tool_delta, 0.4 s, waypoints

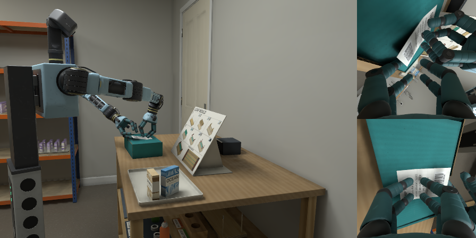R -191 317 1519, -28 95 -10, -89 -30 -34, 12, tips 19 -13 130, 19 15 131, -19 14 131, -19 -13 130. L -259 293 1481, 71 42 -56, 60 -78 18, 30, tips 18 14 131, 19 -32 131, -19 -15 131, -19 15 131. Base. Camera 414, 0 14 99, 100 -1 0

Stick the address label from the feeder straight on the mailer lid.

R500500505499500500507t500493503i500500500m500500500r500493503 L495498497500500500499t500500500i500501500m500500500r500500500 B500500500
